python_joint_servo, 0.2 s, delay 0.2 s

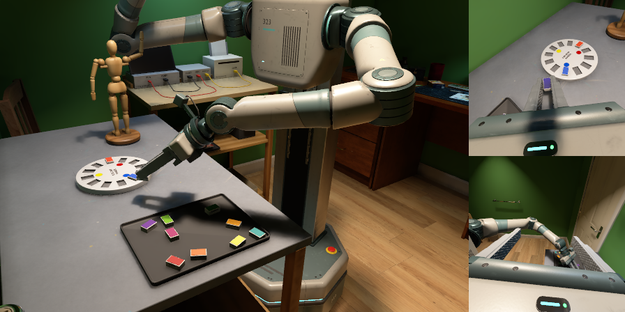R joints 69 49 -11 137 -72 67 25, 410 -117 530, 28 93 -22, 95 -31 -10, 128. L joints 77 35 -93 96 -105 30 3, 709 -2 79, 37 -68 -63, -88 -48 0, 19. Torso joints 695. Base. Camera 1177 674 495, -70 -58 -42, -64 77 1
right.servo_j([1.205, 0.853, -0.191, 2.395, -1.260, 1.165, 0.428])
right.gripper.move(0.128)
left.servo_j([1.338, 0.605, -1.619, 1.684, -1.830, 0.521, 0.052])
left.gripper.move(0.019)
torso.move(0.695)
base.move(0.000, 0.000, 0.000)

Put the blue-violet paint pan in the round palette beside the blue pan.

left.servo_j([1.164, 0.455, -1.483, 1.866, -2.475, 0.814, 0.689])
left.gripper.move(0.013)
